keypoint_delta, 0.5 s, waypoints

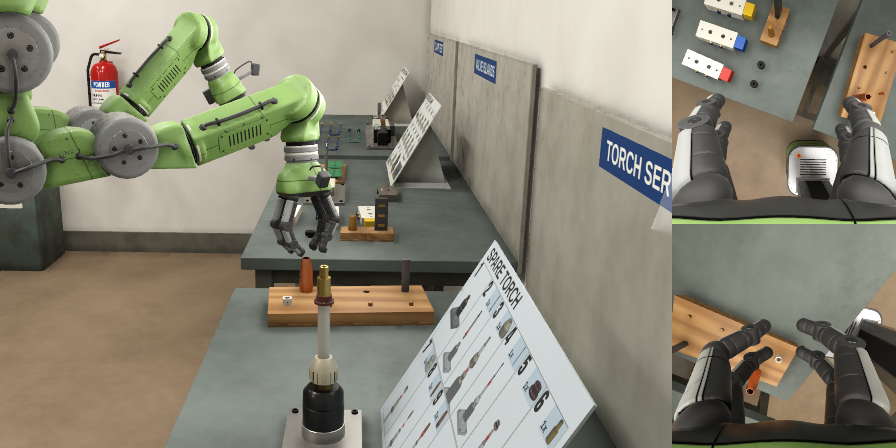R -49 401 1332, 6 99 -11, -87 0 -50, 28, tips 18 -22 147, 18 22 147, -18 22 147, -18 -22 147. L -189 268 1748, 44 89 14, 30 0 -95, 126, tips 18 74 147, 18 -74 147, -18 -74 147, -18 74 147. Base. Camera 1363, 0 26 97, 100 -1 0

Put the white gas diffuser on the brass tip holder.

R444558577549480529618479491t500500500i500500500m500500500r500501500 L499500501501500499501500499i500500500r500500500 B500500500
